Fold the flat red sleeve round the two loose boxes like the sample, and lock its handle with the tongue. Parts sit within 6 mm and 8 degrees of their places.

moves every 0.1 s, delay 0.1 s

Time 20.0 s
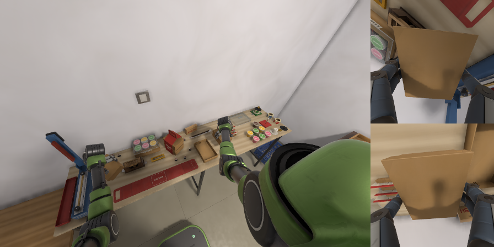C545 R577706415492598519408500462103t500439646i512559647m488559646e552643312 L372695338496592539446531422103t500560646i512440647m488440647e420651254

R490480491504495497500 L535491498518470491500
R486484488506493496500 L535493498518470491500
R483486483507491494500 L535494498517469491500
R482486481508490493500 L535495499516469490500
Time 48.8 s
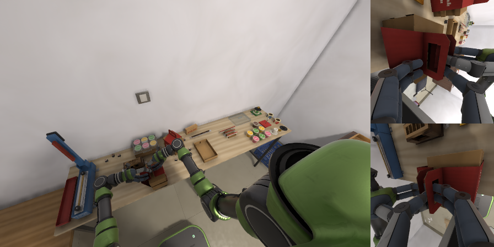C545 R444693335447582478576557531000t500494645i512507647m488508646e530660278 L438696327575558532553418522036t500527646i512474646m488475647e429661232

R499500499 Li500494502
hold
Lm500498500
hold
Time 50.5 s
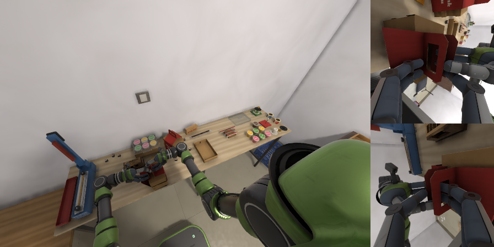C545 R440691333425559469554581523025t500480646i512522646m488522646e531660279 L438696327575558532553418523036t500528646i512474647m488475646e429661232

R497497498496500511500t500492500i500510499m500513500 Lt500502500
R497497498496500509500t500493500i500508499m500512500 Lm500496500
R497497498497500508500t500494500m500511500
R497498498497500507500t500494500i500506500m500511500 Lm500496500
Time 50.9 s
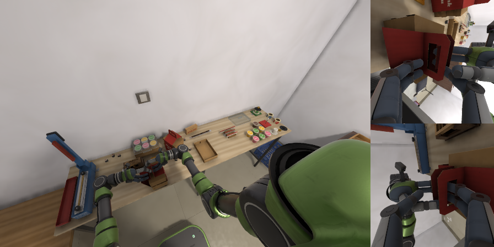C545 R439690333419547466544588518044t500473646i512534646m488534645e530659280 L438696327575558532553419523036t500527645i512474647m488474647e429661232

R496499498498500506500i500503500 Lm500495501
R496499498498500505500i500501501m500507501
Ri500499501
Ri500497501m500504502 Li500495501
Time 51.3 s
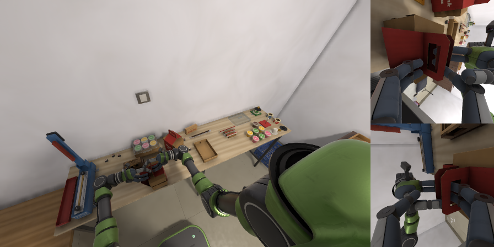C545 R438688333416541465538591516055t500467646i512539646m488540645e530659281 L438696327575558532553419522036t500527645i512473647m488474647e429661232

R497502498499500502500i500495501m500502502 Lt500503501
Ri500494501m500501502 Li500495500
Ri500493500m500501501
R499501498i500493500m500501501 Li500496500
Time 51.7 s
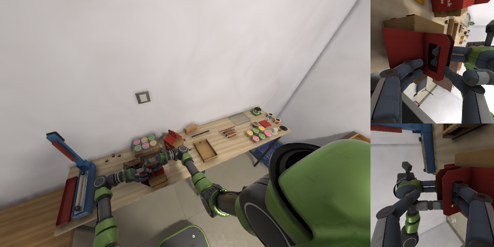C545 R438688333415540465537592515054t500467646i512537647m488538647e530659281 L438696327575558532553419523036t500527645i512474647m488474647e429661232

Rm500501501 Lt500503501
Ri500494499m500500501
Rm500499500 Lm500496500
hold
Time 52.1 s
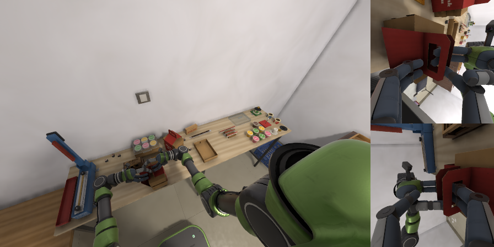C545 R438688333415540465537592515051t500467646i512532647m488538648e530659281 L438696327575558532553419523037t500528646i512474646m488474647e429661232

Rm500498499 Lt500503500
Li500495501
R500500499m500498499 Lm500496501
R504497500499500502500i500498500
R507495501m500498500 L504503500
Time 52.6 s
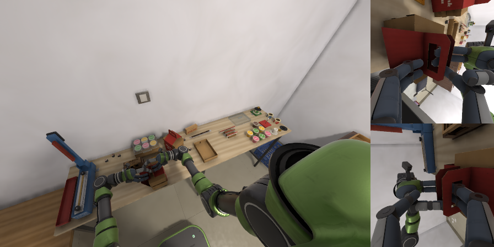C545 R438688333415540465537592515050t500467646i512531646m488536647e530659281 L438696327575558532553419523037t500528645i512474646m488474646e429661232

R509494502499500503500 L504502500501500498500t500501500
R509493503i500499500 L503500499t500498499i500499500m500499500
R509493503499500502500 L502496499t500493498i500503499m500503499
R508493503i500499500 L501493499t500490498i500506499m500507499
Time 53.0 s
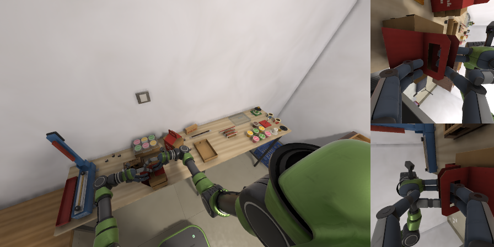C545 R441686333414537464534593515048t500467646i512531647m488533646e531659280 L439696327575558532553418522039t500530646i512474646m488474647e430661231

R507492502499500502500m500502500 L501489499t500493499i500504499m500504499
R507492501i500498499 L500488498t500497500i500501500m500501500
R506492501500500502500 L501487498500500499500t500503500i500497500m500497500
R506493501m500502500 L501486499t500508501i500492501m500492501
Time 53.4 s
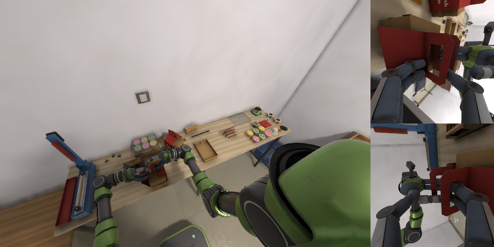C545 R443684334414535464533594513049t500467646i512532647m488533646e531659280 L439693326576557532552418522027t500523644i512478645m488479646e430661230

R505493501500500502500 L503486500501500499500t500508501i500491501m500491501
R504494501m500503501 L505486501501500499500t500508501i500491501m500491501
R503495500 L507488502501500498500m500494500
L506490501
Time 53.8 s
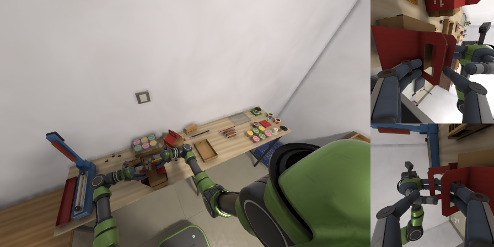C545 R445682335413534464531594513049t500467646i512532646m488534647e532659280 L439688326577556533551417522046t500532645i512469647m488469647e431661230

Rm500503500 L504494501t500502500
Ri500499500 Lt500501500
hold
hold
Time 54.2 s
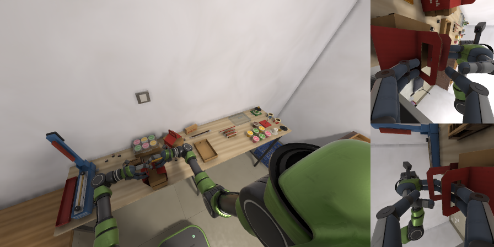C545 R445681335413534464531594513050t500467646i512532646m488535647e532659280 L441686327577555533550416521050t500534645i512467647m488467646e431661230

R500499499500500498500 L507499502501500499500
R499499498501500496500 L513498504
R498498498502500496500 L517498505
R498499498502500497500 L517498505501500499500
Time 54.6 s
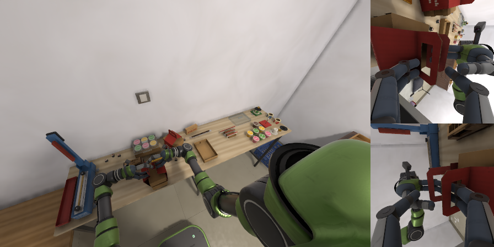C545 R445681335414535464533594513050t500467646i512533647m488535647e532660279 L442686328578554533550416521050t500534645i512467647m488467646e431661230

L514499505
Rm500501500 L512501504
Rm500501499 L510502504
L509502503
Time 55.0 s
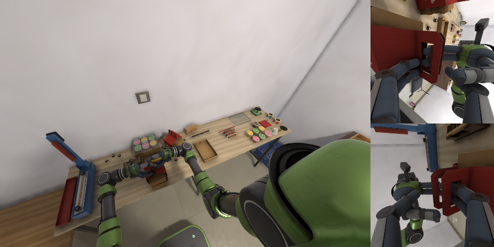C545 R444681334415538465535592515050t500467646i512533647m488535647e532660279 L447686330578553533549415520050t500534645i512467647m488467646e432661230

L509502503
L508503502t500497500i500503500m500503500
L506503501t500495499i500504499
L504504501t500494499i500505499m500504499
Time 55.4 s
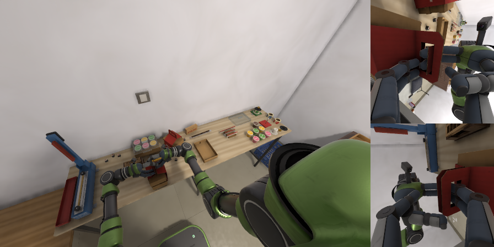C545 R444681334415538465535592515050t500467646i512533647m488535646e532660279 L450687331578553533549415520050t500534645i512467647m488467646e433661230

Rm500502501 L502503500500500499500t500496499
L501503499501500498500i500502500
L499503498501500496500m500501500
L499503498502500496500
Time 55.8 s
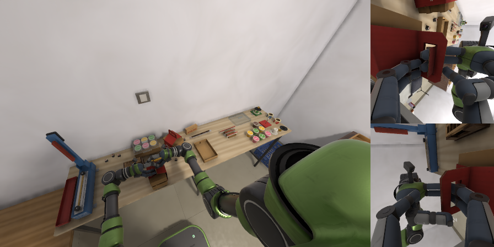C545 R444681335415538465535592515050t500467646i512533647m488535647e532660279 L451688331579552534548414520041t500529644i512471646m488471646e433661231

hold
Rm500501500 L500501499501500498500t500496500i500503500m500504500
Lt500495500i500504500m500504500
Lt500495500i500505500m500505500
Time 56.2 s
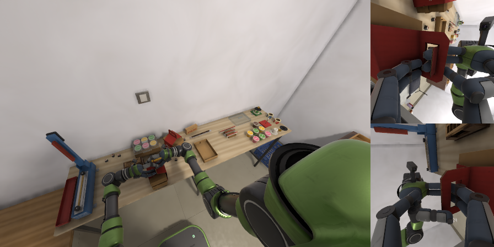C545 R444681335415538465535592515050t500467646i512533647m488535647e532660279 L450689331580549534545413519037t500527644i512472646m488473646e432661231

Lt500494499i500507499m500506499
Lt500494499i500508499m500506499
Lt500504501i500500501m500499501
Lt500505502
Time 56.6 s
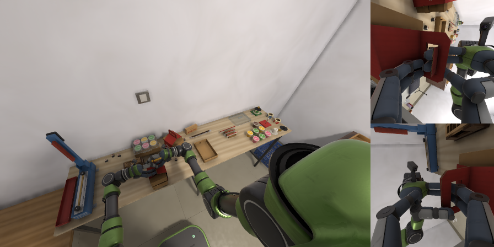C545 R444681335415538465535592515050t500467646i512533647m488535647e532660279 L450689331581548534545413519029t500522644i512475646m488476645e432661231

Lt500506502
R500500498501500498500 Lt500504501i500497501m500497501
R498501498503500494500 L500499499t500502500i500497500m500498500
R497501497504500491500 Li500497500
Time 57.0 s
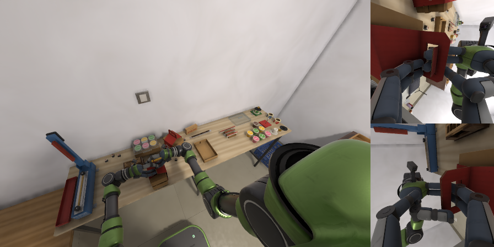C545 R444681335415539465536592515050t500467646i512533647m488535647e532660279 L450689331581548534545412519036t500528646i512474647m488474647e432661231

R498501497504500489500m500500501
R500501498504500490500 Li500499500
R502500500504500492500i500501500 Li500501500
R505500501503500494500i500501500 Li500501500
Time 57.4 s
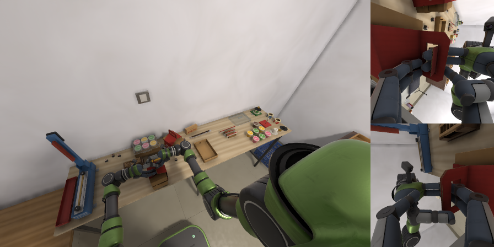C545 R444682334421551467547586520049t500467646i512532646m488535647e532660278 L450689331581548534544412519039t500529646i512472647m488473647e432661231

R507499502502500495500m500499499
R510500503502500495500m500497499
R510499503502500496500m500498499
R511498504502500497500t500496500i500503500m500502500
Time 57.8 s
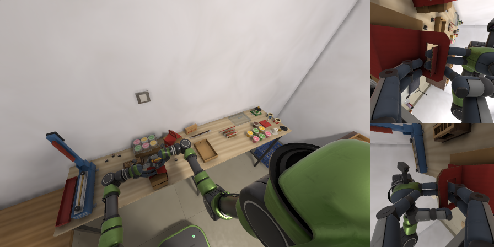C545 R446682335424557468552582522049t500467646i512532646m488533647e533660278 L450689331581548534544412519039t500529646i512473647m488473647e432661231

R512497504501500498500 L501498499
R514497505t500495500i500505500m500505500 L501496499t500503500i500497500m500496500
R516497506501500499500 L501494499501500499500
R519495507501500497500t500495500i500506500m500505500 L500493499t500505500i500494500m500494500
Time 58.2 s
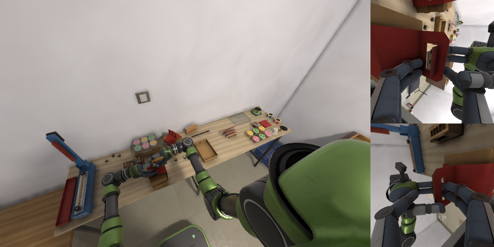C545 R450682337425559469554581523056t500463646i512536646m488536647e534660278 L450688331581548534544412519041t500530646i512472647m488471647e432661231

R521492508503500493500i500504500 L499492499m500496500
R522490508504500490500t500494500i500506500m500506500 L496491497500500501500t500505500i500494500m500495500
R522489509505500488500t500496500m500504500 L490490495499500503500
R522488508505500487500t500495500i500506500m500506500 L484490492497500506500t500505500i500495500m500495500
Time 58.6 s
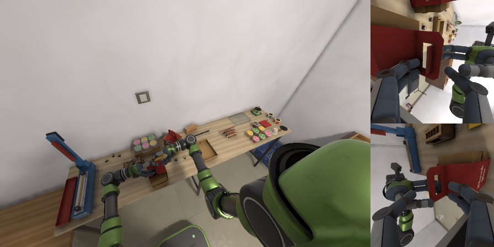C545 R457680340430565471560576525067t500457646i512541647m488541647e535660278 L449685331581548534544412518052t500535646i512466647m488466647e432661230

R521487508506500487500t500496500 L479489490496500508500
R521486508506500487500t500494500i500506500m500506500 L477489488495500511500t500505500i500495500m500495500
R521485508506500487500t500496500i500504500 L476487488495500512500
R521485507505500487500t500495500i500505500m500505500 L476485488494500514500t500506500i500495500m500494500
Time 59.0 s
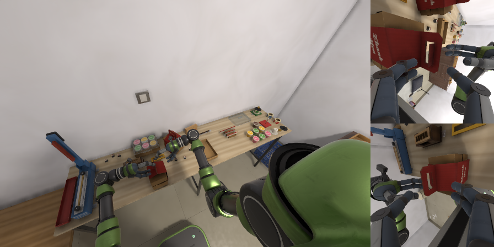C545 R464676343440577476571564530078t500452646i512547647m488547647e535659280 L443682328576557532552418522061t500540646i512461647m488461647e431661229

R520486507505500487500 L474482488493500516500m500496500
R519486507505500488500t500495500i500505500m500505500 L473480488492500518500t500506500i500494500m500494500
R517487507505500489500 L472479487492501519500
R516488506505500490500t500496500i500504500m500504500 L472479487491501520500t500507500i500493500m500493500
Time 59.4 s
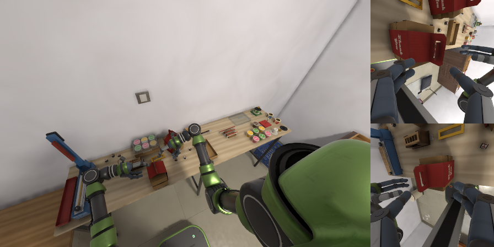C545 R470672345451585480578553532086t500448646i512551647m488551647e535659283 L435678325566570528564428527071t500545646i512457647m488457647e430661230

R514490505504500490500i500503500m500503500 L472479487491500521500
R511492503503500492500 L474480488491500520500
R507495502 L479483489492500517500
L485488492494500512500
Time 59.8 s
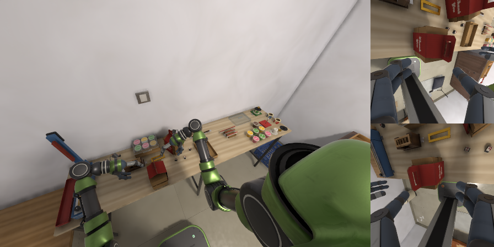C545 R475669347461590484584543535094t500444646i512555647m488555647e534658285 L425672320548586520579448533083t500551646i512451647m488450647e428660233

L492493495497500507500
R501499499
L499498498
hold
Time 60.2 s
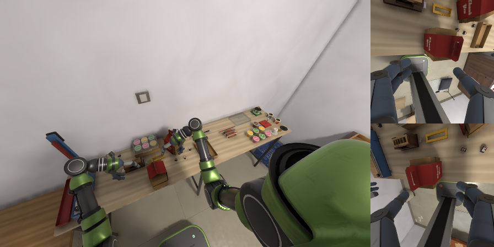C545 R476668348462591484584541535094t500444646i512555647m488555647e534658286 L421669318538591516584459536084t500551646i512450647m488450647e426659235

L500499499
hold
hold
hold
